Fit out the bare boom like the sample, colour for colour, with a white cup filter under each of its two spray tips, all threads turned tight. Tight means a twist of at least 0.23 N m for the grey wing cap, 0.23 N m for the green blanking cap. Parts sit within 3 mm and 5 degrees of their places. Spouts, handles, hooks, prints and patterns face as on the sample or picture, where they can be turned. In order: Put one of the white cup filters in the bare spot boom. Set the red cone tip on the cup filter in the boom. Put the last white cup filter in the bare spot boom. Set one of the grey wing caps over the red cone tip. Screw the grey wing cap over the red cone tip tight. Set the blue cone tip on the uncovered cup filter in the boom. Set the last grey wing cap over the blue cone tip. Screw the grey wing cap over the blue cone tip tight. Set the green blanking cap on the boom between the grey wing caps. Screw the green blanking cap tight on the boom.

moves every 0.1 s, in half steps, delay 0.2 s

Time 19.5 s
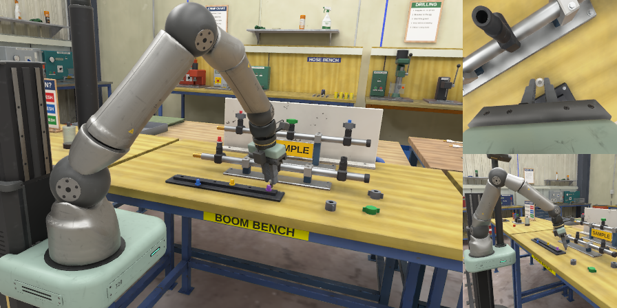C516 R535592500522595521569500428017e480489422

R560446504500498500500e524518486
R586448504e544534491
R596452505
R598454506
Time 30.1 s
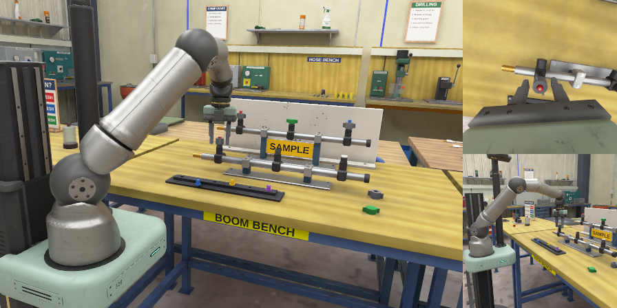C516 R493572541500600500599500488045e480498453

R494496492e502496489
R487492479
R481492471
R474498473
R460500484
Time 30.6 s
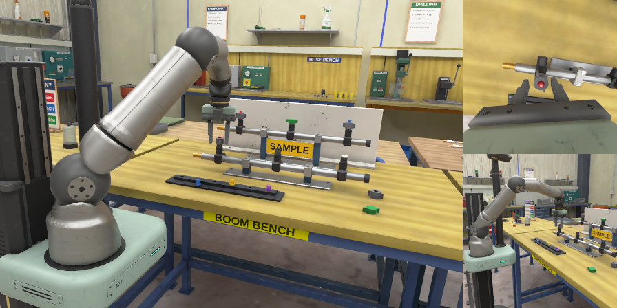C516 R491571539500600500599500488045e480496451

R449500502
R455500521
R472500536
R493500551
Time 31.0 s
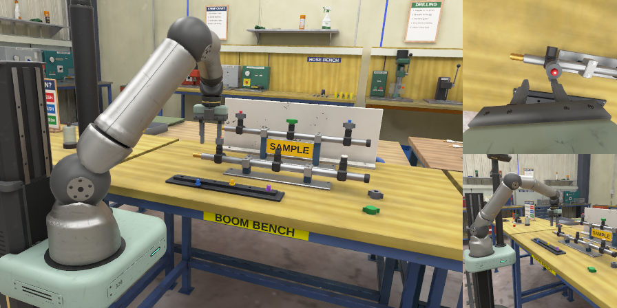C516 R483571536500600500599500488045e476492448

R509500558
R526500549
R538502527
R547502503
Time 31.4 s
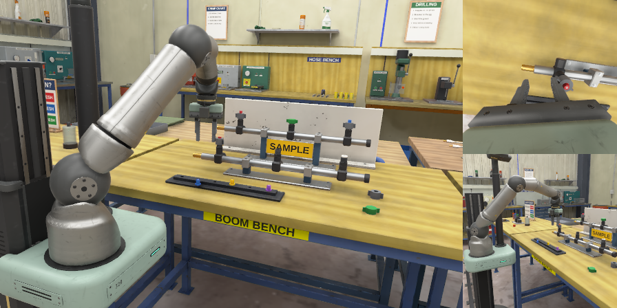C516 R481571546500600500599500488045e476497457

R548502484e519508485
R533500465e514494467
R515500451
R495500446
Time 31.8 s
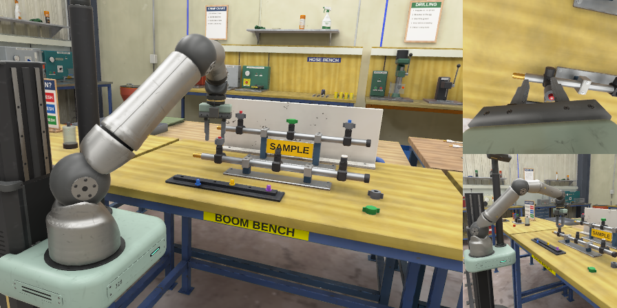C516 R489571548500600500599500488045e480501459

R484500450
R466500466
R451500488
R452500510
